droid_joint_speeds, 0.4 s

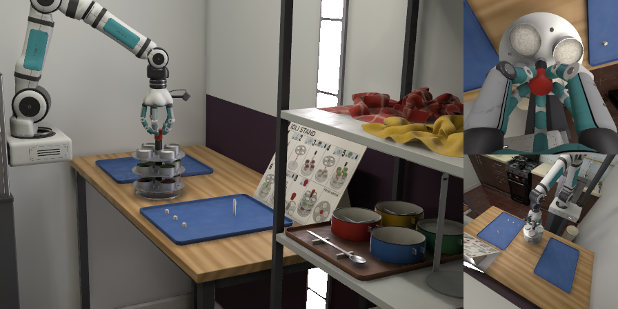R joints 18 4 120 0 56 144, 462 -126 234, 0 0 -100, -95 -32 0, 31, tips 0 -24 146, 23 -7 147, 14 19 147, -14 19 146, -22 -8 147. Torso joints 724. Base. Camera -348 -2233 707, 45 86 -24, 89 -46 2

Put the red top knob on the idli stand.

[0.00, 0.00, 0.00, 0.00, 0.00, 0.79, 0.80, 0.000, -0.030, 0.013, 0.041, -0.013, 0.019, 0.028, 0.037, 0.021, -0.019, 0.031, 0.016, -0.044, -0.011, 0.019, 0.000, 0.000, 0.000, 0.000]
